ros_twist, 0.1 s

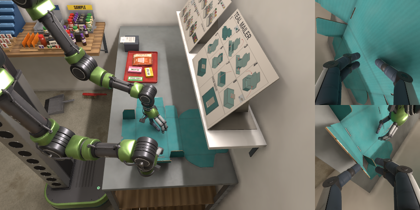R 554 -265 985, 31 57 -76, 35 67 65, 32, tips 0 -25 145, 12 25 146, -12 25 147. L 594 -38 854, 47 -46 -75, -53 54 -66, 34, tips 0 26 145, 12 -25 147, -12 -25 147. Base. Camera 517 -656 1806, 6 64 -77, 100 -6 2

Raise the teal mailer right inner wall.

right_twist: {linear: {x: -0.001, y: 0.168, z: 0.039}, angular: {x: -0.01, y: -0.06, z: -0.03}}
right_gripper: {position: 0.032}
right_thumb: {thumb_x: 0.000, thumb_y: 0.000, thumb_z: 0.000}
right_index: {index_x: 0.000, index_y: 0.000, index_z: 0.000}
right_middle: {middle_x: 0.000, middle_y: 0.000, middle_z: 0.000}
left_twist: {linear: {x: 0.000, y: 0.000, z: 0.000}, angular: {x: 0.00, y: 0.00, z: 0.00}}
left_gripper: {position: 0.049}
left_thumb: {thumb_x: 0.000, thumb_y: 0.000, thumb_z: 0.000}
left_index: {index_x: 0.000, index_y: 0.000, index_z: 0.000}
left_middle: {middle_x: 0.000, middle_y: 0.000, middle_z: 0.000}
cmd_vel: {linear: {x: 0.000, y: 0.000}, angular: {z: 0.00}}
